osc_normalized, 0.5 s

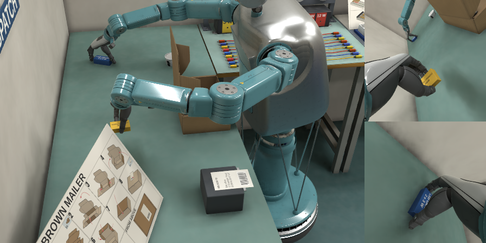R 713 -428 778, -8 -16 -98, 90 -43 0, 96, tips 15 -9 124, 21 103 125, 4 104 126. L 634 257 903, 17 1 -98, -8 100 0, 36, tips 15 -21 125, 21 -71 126, 4 -71 125. Base. Camera 582 1418 1753, -10 -80 -59, -99 13 -1

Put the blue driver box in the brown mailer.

[-0.002, 0.000, -0.005, 0.000, 0.000, 0.000, -0.81, 0.000, 0.029, 0.006, 0.000, -0.046, 0.001, 0.000, -0.024, 0.000, 0.000, 0.000, 0.000, 0.000, 0.000, 0.000, 0.56, 0.000, 0.000, 0.000, 0.000, 0.000, 0.000, 0.000, 0.000, 0.000, 0.000, 0.000, 0.000]
